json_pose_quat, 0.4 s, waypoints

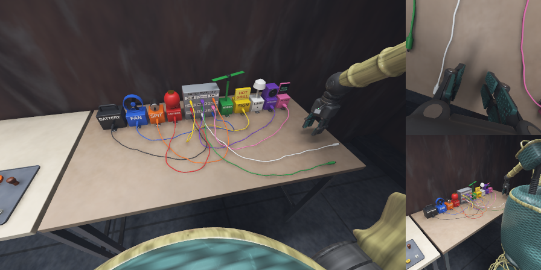R 585 -668 66, 1 -3 -100, 99 10 0, 46. Base. Head -13 44. Camera 130 -19 590, 70 -16 -70, -22 -98 0
{"arm": {"position": [0.585, -0.668, 0.066], "rotation": [0.014, 0.670, 0.742, -0.009], "gripper": 0.046}, "base": [0.000, 0.000, 0.000], "head": [-0.221, 0.775]}

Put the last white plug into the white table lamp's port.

{"arm": {"rotation": [0.013, 0.669, 0.743, -0.010], "gripper": 0.045}, "base": [0.000, 0.000, -0.012]}
